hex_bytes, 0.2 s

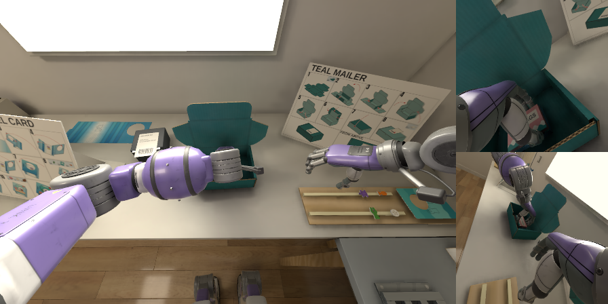R 275 389 200, 0 100 0, -80 0 60, 68, tips 15 5 125, 21 88 125, 4 88 125, -12 89 122. L 6 492 288, 0 100 0, 6 0 -100, 49, tips 15 -13 124, 21 -77 125, 4 -78 125, -12 -78 122. Base. Camera 1329, 0 80 59, 100 0 0

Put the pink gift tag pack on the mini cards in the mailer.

80080080080080080048D80080080080080080080080080080080080080080080080080080071D8018EC81B80476F80E7FE7AE8107F87BE7FB800800800
